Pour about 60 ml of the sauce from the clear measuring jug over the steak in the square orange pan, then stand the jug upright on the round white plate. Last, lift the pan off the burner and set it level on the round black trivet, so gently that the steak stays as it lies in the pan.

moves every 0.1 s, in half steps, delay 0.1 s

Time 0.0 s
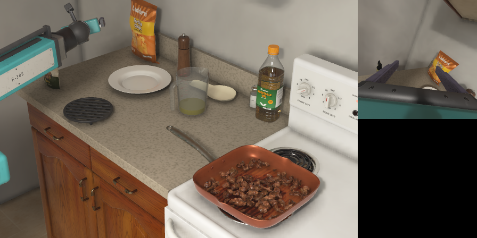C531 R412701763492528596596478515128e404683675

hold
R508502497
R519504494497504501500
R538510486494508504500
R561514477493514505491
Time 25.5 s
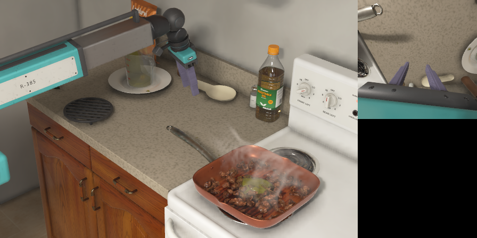C531 R512734694523597512451501587058e475669673

R521504428461444480500
R516502428458444481500
R514502427456444485500
R511502425454444488500
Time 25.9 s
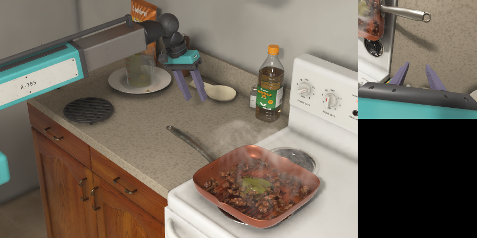C531 R516735679536593496423532555058e471672668

R511502425453446492500
R507500423451448496500
R505502424448448496500
R505504420446450500500
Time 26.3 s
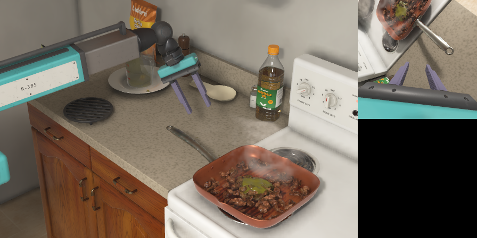C531 R518735662545587480412547506058e466676663

R504504417446452504500
R505508413445454508500
R507516410444456510500
R511530407443460516500
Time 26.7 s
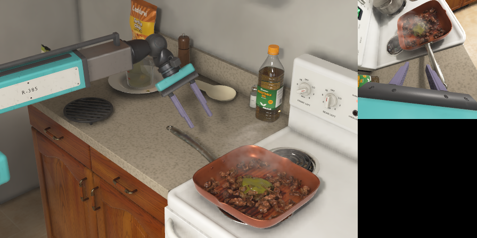C531 R519737644552577464417536457058e461682657

R514542409445464520500
R517550426459476520500
R515554443472488515500
R513546466486496511500
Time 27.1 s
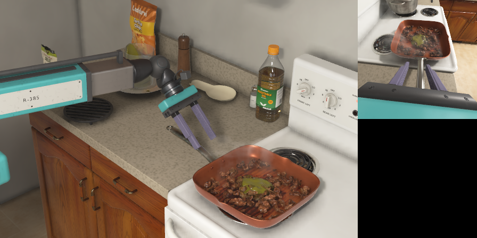C531 R522746626552570451427506432058e463694649

R508532484495500506500
R503514495499502502500
R501504498
R500500500
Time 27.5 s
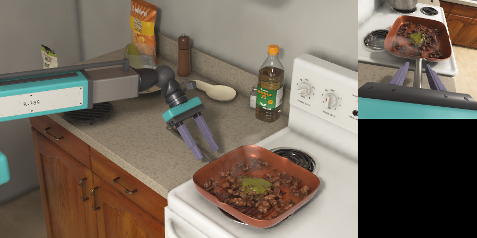C531 R523752623550569448427500431058e466701648

hold
hold
R501502498
R504504493
